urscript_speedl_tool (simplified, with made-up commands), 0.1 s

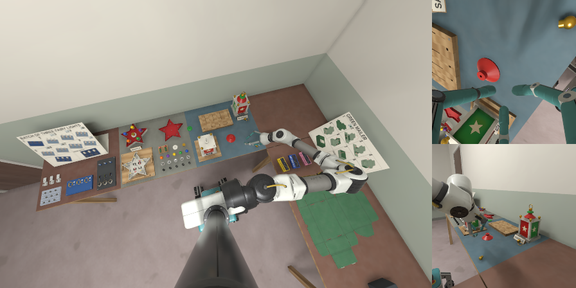R 233 1025 417, -57 79 20, 1 26 -97, 29, tips 0 -21 199, 18 10 199, -18 10 200. Base. Camera 1142, -1 93 36, 100 1 0

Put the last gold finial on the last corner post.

speedl(in_tool([0.163, 0.088, -0.054, 0.12, 0.10, -1.22]), a=5)
rq_move(213)
set_thumb([0.000, 0.000, 0.000])
set_index([0.000, 0.000, 0.000])
set_middle([0.000, 0.000, 0.000])
set_base([0.000, 0.000, 0.00])
